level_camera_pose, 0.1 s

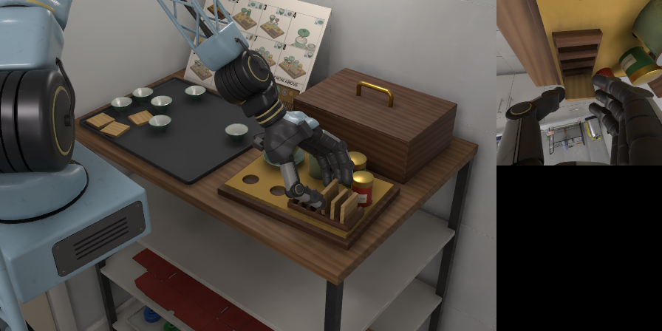R 134 742 1022, 58 79 -20, 59 -24 77, 52, tips 0 -37 176, 30 31 177, 0 38 178, -30 31 177. Base. Camera 838, -2 56 83, 100 3 0
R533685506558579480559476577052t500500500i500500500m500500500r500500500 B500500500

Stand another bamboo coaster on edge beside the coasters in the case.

R533688506556580478559480578037t500506499m500490498
